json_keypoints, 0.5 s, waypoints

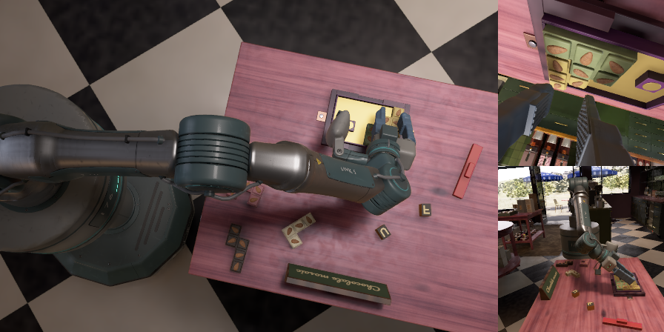R 700 334 62, -3 75 -66, -100 -5 -1, 33. Base. Camera 513 -49 1272, -5 16 -99, 96 28 -1
{"arm": {"points": [704.1, 243.7, 140.4, 726.7, 335.6, 62.1, 674.1, 332.9, 61.4]}, "base": [0.0, 0.0, 0.000]}

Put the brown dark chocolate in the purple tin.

{"arm": {"points": [599.8, 72.5, 137.2, 623.7, 165.1, 60.1, 571.1, 163.2, 59.5]}}
